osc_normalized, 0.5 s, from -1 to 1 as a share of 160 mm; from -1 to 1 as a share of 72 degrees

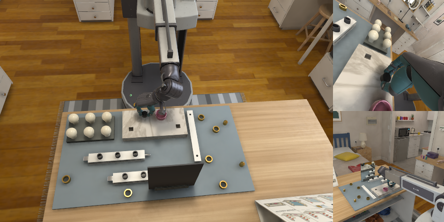R 670 -80 69, 1 -3 -100, -28 -96 3, 23, tips 15 26 122, 23 64 123, 7 64 123, -8 30 72, -18 31 64. Base. Camera 1268 -40 973, -56 6 -83, 4 100 5

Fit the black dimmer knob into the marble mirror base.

[0.001, 0.000, -0.024, 0.000, 0.000, 0.000, 0.85, 0.002, 0.050, -0.014, 0.003, -0.021, -0.006, -0.006, -0.017, -0.003, 0.001, -0.003, -0.004, 0.003, -0.001, -0.025, 0.000, 0.000, 0.000]
